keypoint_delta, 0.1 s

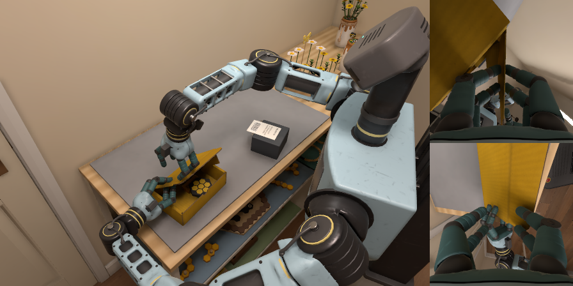R -107 630 574, -12 99 11, 77 16 -62, 46, tips 19 -31 131, 19 31 132, -19 31 131, -19 -31 131. L -142 724 585, 50 8 86, -57 -72 40, 0, tips 18 9 128, 19 -6 127, -19 -7 128, -19 9 128. Base. Camera 846, 0 69 73, 100 0 0

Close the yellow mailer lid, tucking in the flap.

R516521496501502497509500491t500499500i500502500m500501500r500499500 L501501500499501500499501500t500479488i500535465m500532476r500466476 B500500500
